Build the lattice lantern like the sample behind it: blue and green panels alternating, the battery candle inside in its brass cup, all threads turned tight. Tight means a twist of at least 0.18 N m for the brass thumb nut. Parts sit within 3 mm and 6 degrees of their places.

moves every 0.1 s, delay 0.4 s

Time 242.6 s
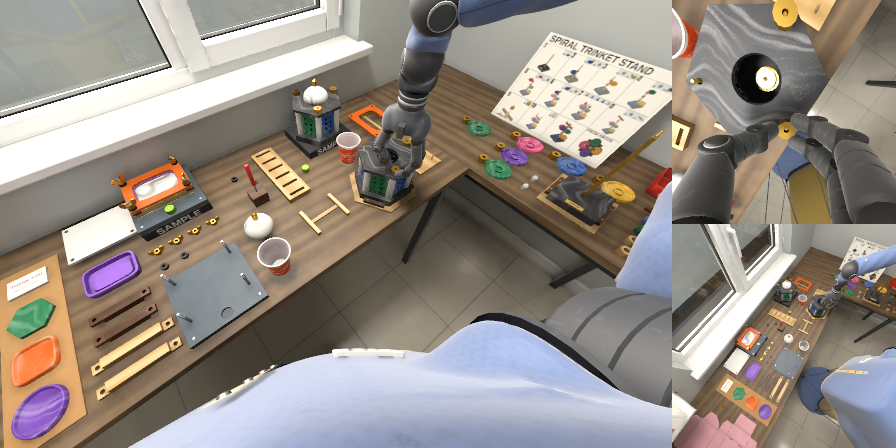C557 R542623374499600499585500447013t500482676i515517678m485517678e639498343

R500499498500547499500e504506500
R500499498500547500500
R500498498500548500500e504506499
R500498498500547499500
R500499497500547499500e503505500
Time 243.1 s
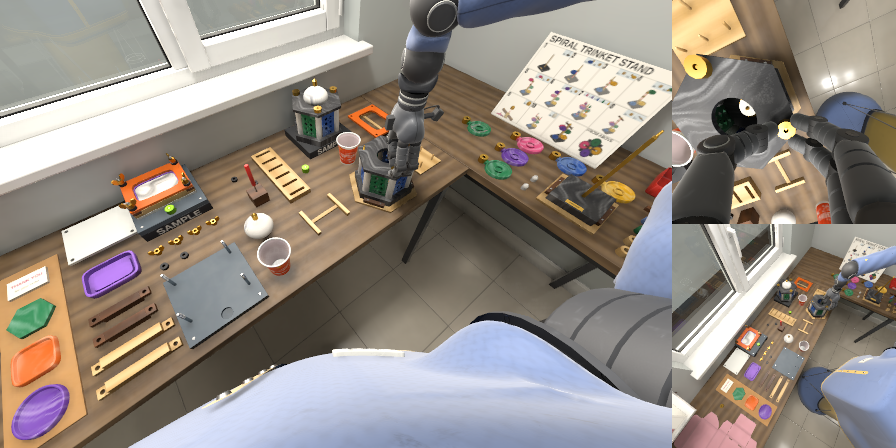C557 R543623374499600499511499401013t500481676i515517678m485516678e640501344

R499499497500548500500
R499498497500548500500e504506499
R499499497499547500500t500511496i500494498m500495498
R499499497499547500500e503506500
R499499497500548499500
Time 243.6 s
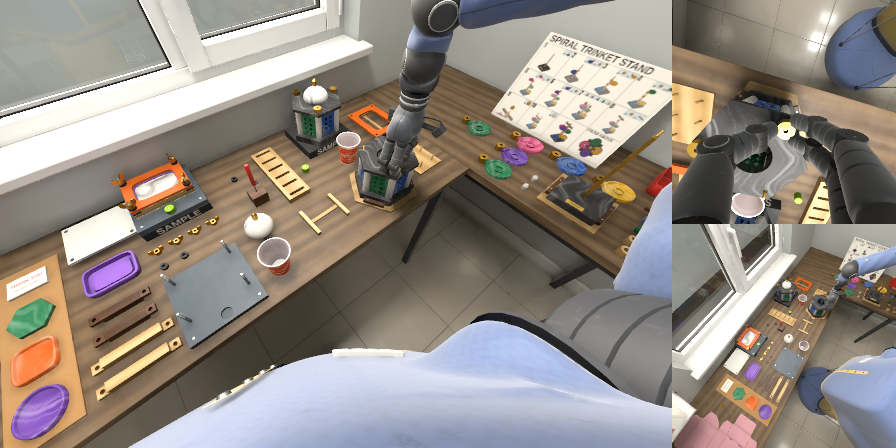C557 R544623374499600500430499429013t500481677i515517678m485516677e641503344

R498499497500547499500
R498499497500547500500e502507500
R498499497500547500500
R498498497500547500500e503505499
R497499498500547500500
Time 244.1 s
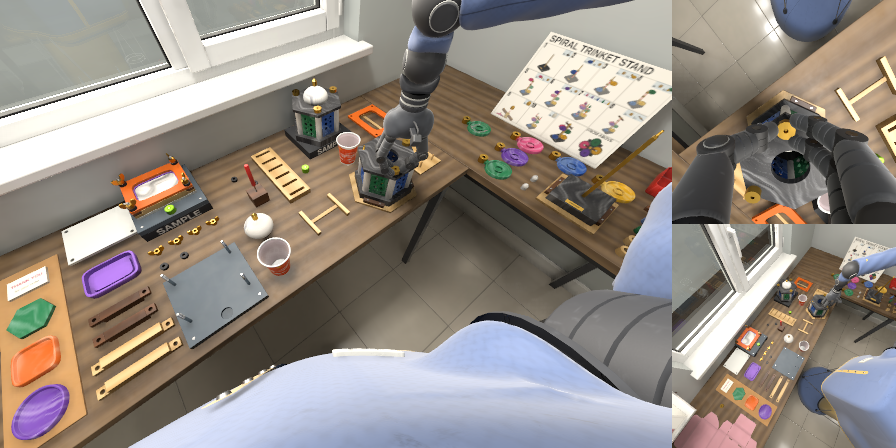C557 R544623374500600499401500511013t500481677i515517678m485517678e642505344

R497499498500548499500e502505501
R497499498500546499500
R497499498500531500500
R498499499500512500500
R498499499500502500500
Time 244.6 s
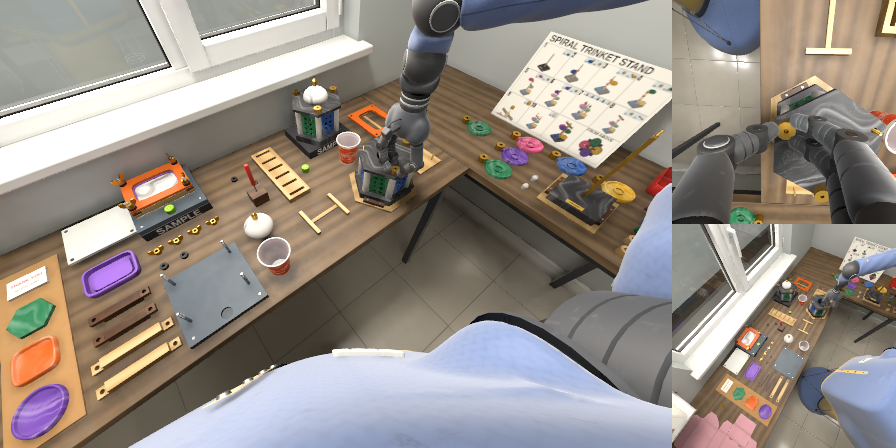C557 R543623373499600499447500585012t500482676i515517678m485517678e643507344

hold
R499499499500500500500
hold
hold
hold
hold
